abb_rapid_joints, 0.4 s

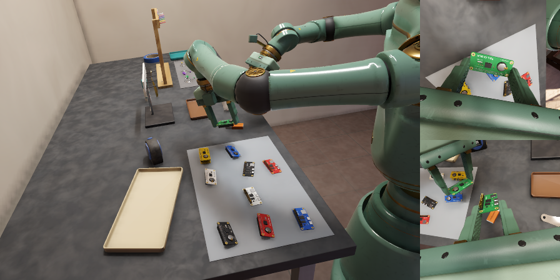R joints 87 32 -78 111 -140 60 13, 563 18 135, 46 63 -63, 81 -59 0, 30. L joints 97 24 -84 67 142 -127 2, 569 159 82, -28 -4 -96, -96 -4 28, 64. Torso joints 228. Camera 197 895 537, 43 -73 -53, -89 -45 -9
T_ROB_R: MoveAbsJ [86.6,32.2,-77.6,110.7,-140.3,59.9,12.8], vmax, fine, tool0;
T_ROB_R: g_MoveTo 29.5;
T_ROB_L: MoveAbsJ [97.4,24.0,-84.2,67.4,141.7,-126.8,2.2], vmax, fine, tool0;
T_ROB_L: g_MoveTo 63.7;
Set_torso [228.5];

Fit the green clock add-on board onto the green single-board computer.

T_ROB_R: MoveAbsJ [86.6,32.2,-77.6,110.7,-140.3,59.8,12.7], vmax, fine, tool0;
T_ROB_R: g_MoveTo 19.8;
T_ROB_L: MoveAbsJ [100.9,20.5,-86.2,58.4,152.8,-126.3,13.2], vmax, fine, tool0;
T_ROB_L: g_MoveTo 53.7;
